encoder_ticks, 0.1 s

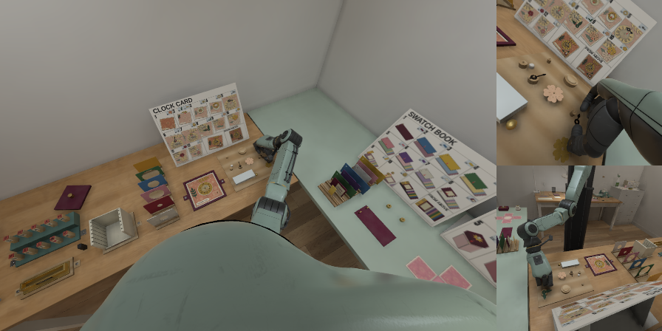R joints 36 31 62 34 -74 -60, 662 -275 6, 1 3 -100, 93 36 2, 19, tips 22 29 128, 23 83 130, 8 52 90, -13 48 80. Torso joints 664. Base. Camera 98 -21 832, 53 -17 -83, -30 -96 0
2460,2401,2758,2430,1201,1360,19,22,29,128,23,83,130,8,52,90,-13,48,80,664,0,0,2048

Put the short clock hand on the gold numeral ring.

2461,2404,2745,2434,1206,1349,20,22,29,128,23,83,130,8,52,90,-13,48,80,664,0,0,2048
